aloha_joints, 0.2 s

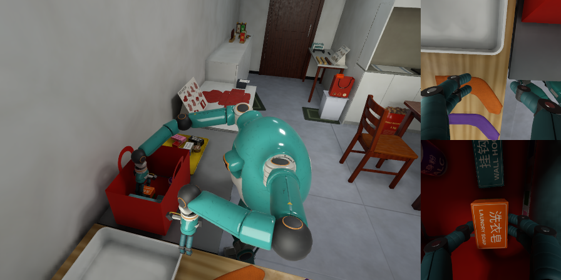R joints 93 31 -86 54 93 -74 -24, 600 -105 62, 0 1 -100, 40 92 1, 51, tips 0 -35 146, 12 34 147, -12 34 146. L joints 105 96 -89 124 -78 78 -65, 385 322 231, 0 0 -100, -40 -92 0, 68, tips 0 43 146, 12 -42 147, -12 -42 147. Torso joints 457. Base. Camera 410 779 986, -15 -81 -57, -99 16 3
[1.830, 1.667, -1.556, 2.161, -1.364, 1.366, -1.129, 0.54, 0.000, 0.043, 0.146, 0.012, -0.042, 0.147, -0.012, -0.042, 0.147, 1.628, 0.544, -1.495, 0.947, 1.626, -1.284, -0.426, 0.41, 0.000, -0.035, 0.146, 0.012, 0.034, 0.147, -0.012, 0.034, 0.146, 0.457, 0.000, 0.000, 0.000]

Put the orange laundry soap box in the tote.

[1.829, 1.667, -1.556, 2.160, -1.365, 1.365, -1.129, 0.54, 0.000, 0.043, 0.145, 0.012, -0.042, 0.147, -0.012, -0.042, 0.147, 1.629, 0.547, -1.495, 0.952, 1.624, -1.283, -0.423, 0.29, 0.000, -0.024, 0.144, 0.012, 0.025, 0.145, -0.012, 0.025, 0.145, 0.457, 0.000, 0.000, 0.000]
